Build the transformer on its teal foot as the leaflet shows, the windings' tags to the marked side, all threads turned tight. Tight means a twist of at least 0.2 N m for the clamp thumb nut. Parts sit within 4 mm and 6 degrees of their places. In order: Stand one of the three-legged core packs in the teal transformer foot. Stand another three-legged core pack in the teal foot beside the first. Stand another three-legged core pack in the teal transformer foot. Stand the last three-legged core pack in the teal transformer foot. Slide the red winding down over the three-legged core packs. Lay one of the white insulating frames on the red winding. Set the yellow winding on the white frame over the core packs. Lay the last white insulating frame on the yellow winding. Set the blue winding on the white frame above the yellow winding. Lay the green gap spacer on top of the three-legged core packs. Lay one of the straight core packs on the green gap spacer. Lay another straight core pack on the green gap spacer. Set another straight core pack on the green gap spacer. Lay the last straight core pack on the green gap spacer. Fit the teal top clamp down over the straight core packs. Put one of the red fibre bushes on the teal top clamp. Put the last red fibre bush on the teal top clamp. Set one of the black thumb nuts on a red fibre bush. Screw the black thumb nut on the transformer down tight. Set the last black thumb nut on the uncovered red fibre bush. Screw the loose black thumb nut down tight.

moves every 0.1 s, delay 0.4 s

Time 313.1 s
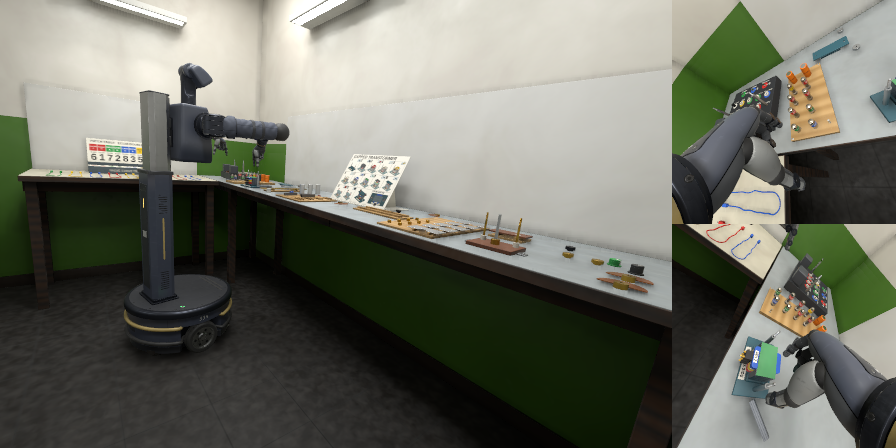C511 R364511769499600500440499580051t515502625i515592626m506544573r490540565l479539559e419465681 L297496805500600500447500415062t515505625i515401626m506456574r490460566l479461560e208464761

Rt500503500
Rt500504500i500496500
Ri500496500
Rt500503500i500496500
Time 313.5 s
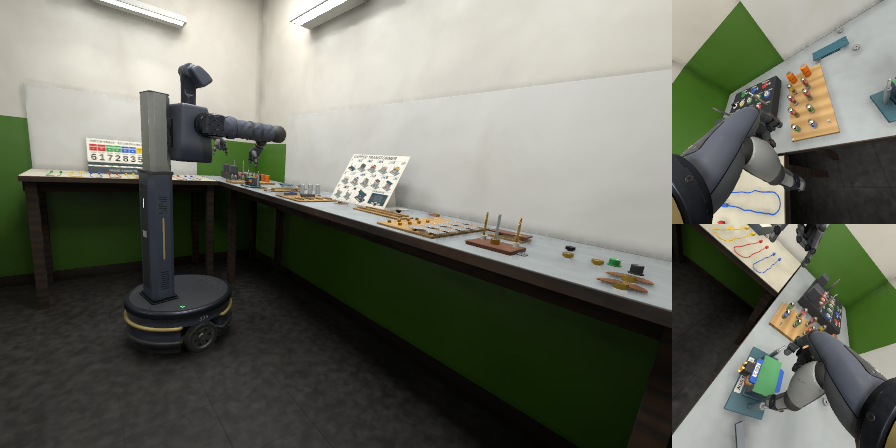C511 R363511770499600501436498577046t515505625i515589626m506543574r490540566l479539559e418465683 L297496805500600500447500415062t515505625i515401626m506456574r490460566l479461560e208464761

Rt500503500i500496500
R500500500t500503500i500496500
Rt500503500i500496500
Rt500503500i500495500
